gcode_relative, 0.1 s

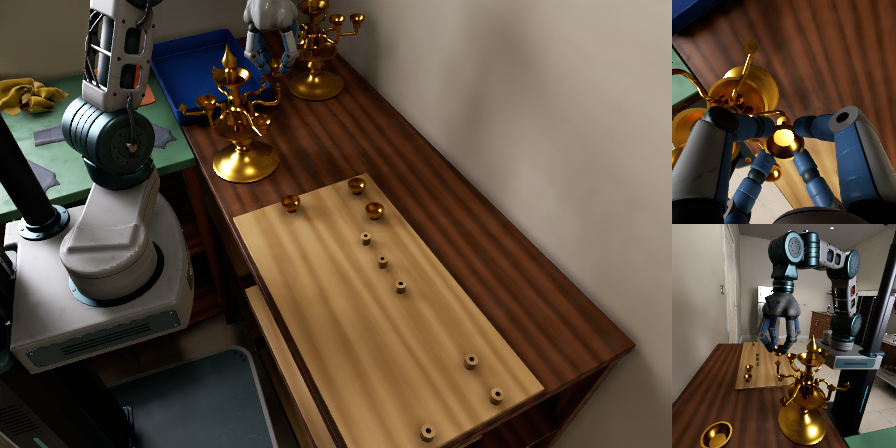R 459 376 275, 0 0 -100, 40 -92 0, 35, tips 0 -27 156, 27 0 156, 0 27 157, -27 0 156. Base. Camera 223 -656 853, 24 65 -72, 94 -35 -1

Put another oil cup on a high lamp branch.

G91 G1 X0.5 Y0.0 Z-2.3 A0.0 B0.0 C0.0 S20.3
